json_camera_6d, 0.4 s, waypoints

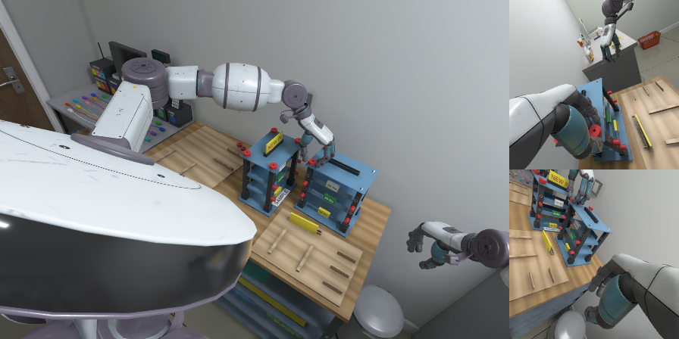R 486 252 792, -5 73 68, -3 -68 73, 31, tips 22 32 153, 33 84 154, 9 83 154. L 212 -37 978, -6 74 67, -95 -25 20, 31, tips 21 -31 153, 34 -82 154, 9 -84 155. Base. Camera 890, 5 -74 -67
{"right": {"position": [0.486, 0.252, 0.792], "rotation": [-0.998, -0.018, -0.054, -0.028, -0.679, 0.733], "gripper": 0.031, "thumb": [0.022, 0.032, 0.153], "index": [0.033, 0.084, 0.154], "middle": [0.009, 0.083, 0.154]}, "left": {"position": [0.212, -0.037, 0.978], "rotation": [-0.314, 0.620, -0.719, -0.948, -0.251, 0.197], "gripper": 0.031, "thumb": [0.021, -0.031, 0.153], "index": [0.034, -0.082, 0.154], "middle": [0.009, -0.084, 0.155]}, "base": [0.000, 0.000, 0.000]}

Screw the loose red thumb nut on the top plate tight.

{"right": {"position": [0.486, 0.252, 0.791], "rotation": [-0.998, -0.017, -0.054, -0.028, -0.680, 0.733], "gripper": 0.031, "thumb": [0.022, 0.032, 0.153], "index": [0.033, 0.083, 0.154], "middle": [0.009, 0.083, 0.154]}, "left": {"position": [0.211, -0.037, 0.978], "rotation": [0.166, 0.669, -0.725, -0.985, 0.072, -0.159], "gripper": 0.034, "thumb": [0.021, -0.031, 0.153], "index": [0.034, -0.085, 0.154], "middle": [0.009, -0.086, 0.155]}, "base": [0.000, 0.000, 0.000]}
